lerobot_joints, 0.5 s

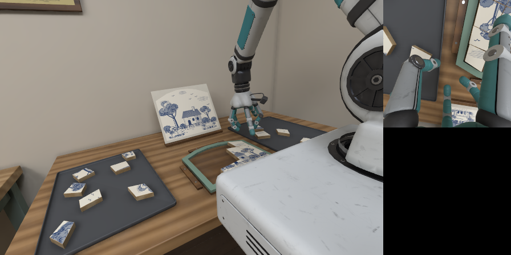R joints 18 31 105 -7 45 -56, 544 -180 72, -6 -8 -100, 73 68 -10, 57, tips 0 -36 147, 111 -36 131, 21 30 146, -21 30 147, -112 -36 130. Torso joints 692. Base. Camera -8 317 341, 86 -38 -34, -43 -90 -9
{"j1.pos": 18.0, "j2.pos": 31.3, "j3.pos": 105.4, "j4.pos": -7.4, "j5.pos": 45.3, "j6.pos": -55.8, "grip.pos": 36, "thumb_x.pos": 0.0, "thumb_y.pos": -36.1, "thumb_z.pos": 147.0, "index_x.pos": 111.3, "index_y.pos": -36.1, "index_z.pos": 130.6, "middle_x.pos": 21.3, "middle_y.pos": 30.0, "middle_z.pos": 146.3, "ring_x.pos": -21.3, "ring_y.pos": 29.8, "ring_z.pos": 146.6, "little_x.pos": -111.8, "little_y.pos": -36.5, "little_z.pos": 130.1, "t1.pos": 691.9, "forward.pos": 0.0, "left.pos": 0.0, "turn_left.pos": 0.0}

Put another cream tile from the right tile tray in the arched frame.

{"j1.pos": 24.7, "j2.pos": 35.6, "j3.pos": 97.6, "j4.pos": -0.5, "j5.pos": 47.0, "j6.pos": -86.8, "grip.pos": 36, "thumb_x.pos": 0.0, "thumb_y.pos": -36.0, "thumb_z.pos": 147.0, "index_x.pos": 114.0, "index_y.pos": -36.9, "index_z.pos": 127.9, "middle_x.pos": 21.4, "middle_y.pos": 29.9, "middle_z.pos": 146.2, "ring_x.pos": -21.1, "ring_y.pos": 29.7, "ring_z.pos": 146.6, "little_x.pos": -112.6, "little_y.pos": -36.8, "little_z.pos": 129.3, "t1.pos": 691.9, "forward.pos": -0.1, "left.pos": -0.2, "turn_left.pos": 0.0}
